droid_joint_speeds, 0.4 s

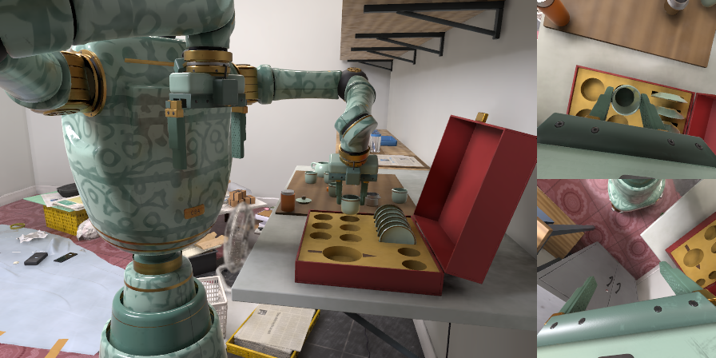R joints 111 43 -82 124 -116 121 -139, 384 -156 260, 0 0 -100, 0 100 0, 110. L joints 103 50 -111 116 126 -119 45, 397 298 92, -19 35 -92, 88 48 1, 46. Torso joints 288. Base. Camera 823 -562 362, -61 76 -23, 78 63 1

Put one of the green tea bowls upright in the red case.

[0.00, 0.00, 0.00, 0.00, 0.00, 0.00, 0.00, 0.00, -0.13, -0.02, 0.00, -0.05, -0.15, 0.08, -0.04, 0.69, 0.000, 0.000, 0.000, 0.000]
